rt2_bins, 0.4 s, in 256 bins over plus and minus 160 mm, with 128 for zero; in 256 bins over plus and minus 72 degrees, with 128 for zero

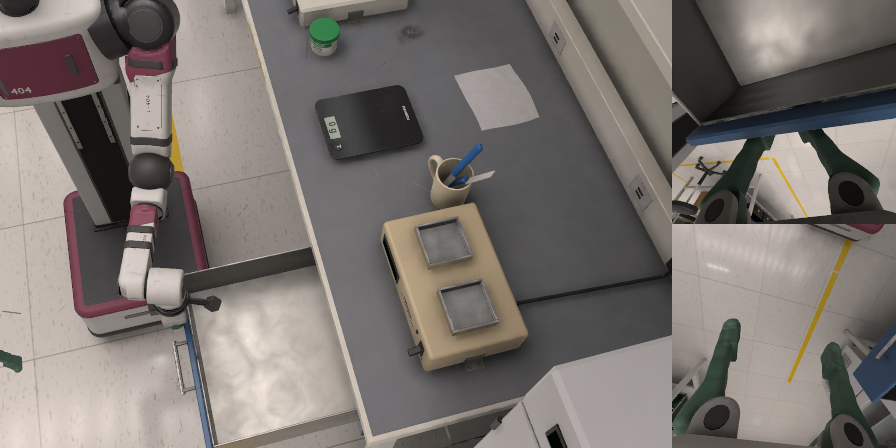R 561 -216 217, 0 0 -100, 0 100 0, 100. L 480 123 77, -13 -5 -99, 99 -3 -13, 16. Camera 1092 247 1530, -45 16 -88, 26 97 4

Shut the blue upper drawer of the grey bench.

0 129 132 128 128 128 128 0 126 198 123 150 122 121 215
